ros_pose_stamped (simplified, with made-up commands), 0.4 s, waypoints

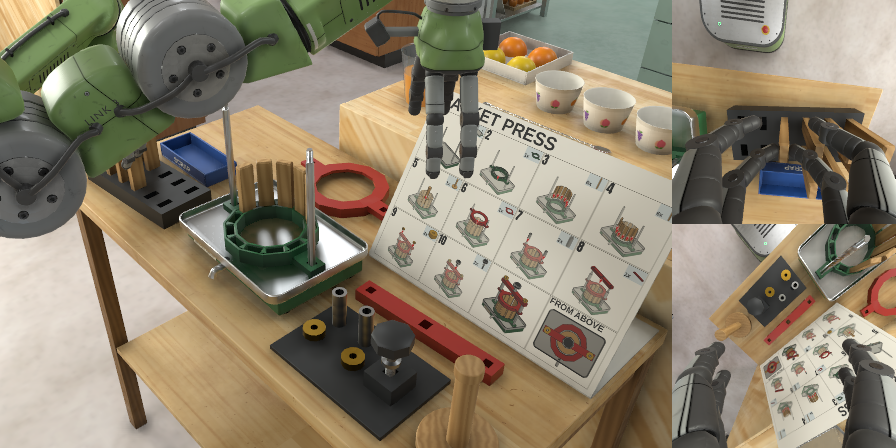R 570 -330 344, 0 0 -100, 64 77 0, 126, tips 18 -74 147, 18 74 147, -18 74 147, -18 -74 147. L 440 267 117, 0 0 -100, -9 100 0, 53, tips 18 34 147, 18 -34 147, -18 -12 148, -18 13 148. Base. Camera -6 -782 728, 55 60 -58, 74 -67 1
right_pose: {position: {x: 0.5697, y: -0.3297, z: 0.3442}, orientation: {x: 0.340, y: 0.940, z: 0.003, w: 0.000}}
right_gripper: {position: 0.1261}
right_thumb: {thumb_x: 0.0184, thumb_y: -0.0738, thumb_z: 0.1467}
right_index: {index_x: 0.0184, index_y: 0.0737, index_z: 0.1467}
right_middle: {middle_x: -0.0184, middle_y: 0.0737, middle_z: 0.1467}
right_ring: {ring_x: -0.0184, ring_y: -0.0737, ring_z: 0.1467}
left_pose: {position: {x: 0.4397, y: 0.2669, z: 0.1168}, orientation: {x: -0.045, y: 0.999, z: -0.001, w: 0.002}}
left_gripper: {position: 0.0526}
left_thumb: {thumb_x: 0.0185, thumb_y: 0.0343, thumb_z: 0.1467}
left_index: {index_x: 0.0184, index_y: -0.0343, index_z: 0.1467}
left_middle: {middle_x: -0.0184, middle_y: -0.0122, middle_z: 0.1479}
left_ring: {ring_x: -0.0184, ring_y: 0.0126, ring_z: 0.1477}
base: {forward: 0.0000, left: 0.0000, turn_left: 0.000}

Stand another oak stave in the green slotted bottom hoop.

right_pose: {position: {x: 0.5697, y: -0.3298, z: 0.3442}, orientation: {x: 0.340, y: 0.940, z: 0.003, w: 0.000}}
right_middle: {middle_x: -0.0184, middle_y: 0.0736, middle_z: 0.1467}
left_pose: {position: {x: 0.4398, y: 0.2674, z: 0.1293}, orientation: {x: -0.045, y: 0.999, z: -0.002, w: 0.002}}
left_gripper: {position: 0.0531}
left_index: {index_x: 0.0184, index_y: -0.0349, index_z: 0.1466}
left_middle: {middle_x: -0.0184, middle_y: 0.0063, middle_z: 0.1402}
left_ring: {ring_x: -0.0184, ring_y: -0.0065, ring_z: 0.1403}
base: {forward: 0.0001, left: 0.0000, turn_left: 0.000}
